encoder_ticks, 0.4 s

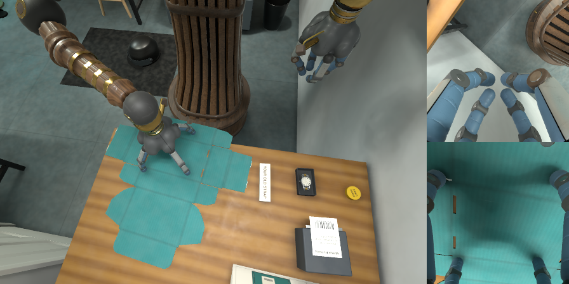R joints 24 51 -89 85 52 -88 11, 645 1 818, 0 0 -100, 65 76 0, 195, tips 0 -110 179, 110 0 179, 0 110 178, -110 0 178. L joints -79 -52 87 138 61 -115 122, 401 428 1019, 0 0 -100, 0 -100 0, 20, tips 0 20 179, 20 0 179, 0 -20 179, -20 0 179. Torso joints 442. Base. Camera 881 234 1531, -38 -10 -92, -17 98 -4
2324,2634,1038,3018,2635,1049,2179,195,0,-110,179,110,0,179,0,110,178,-110,0,178,1148,1455,3039,3620,2740,735,3431,20,0,20,179,20,0,179,0,-20,179,-20,0,179,442,0,0,2048

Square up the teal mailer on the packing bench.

2375,2620,994,3082,2617,1042,2148,195,0,-110,179,109,-2,179,0,108,179,-107,-1,180,1146,1455,3040,3620,2741,734,3432,20,0,20,180,20,0,179,0,-20,179,-20,0,179,442,0,0,2048
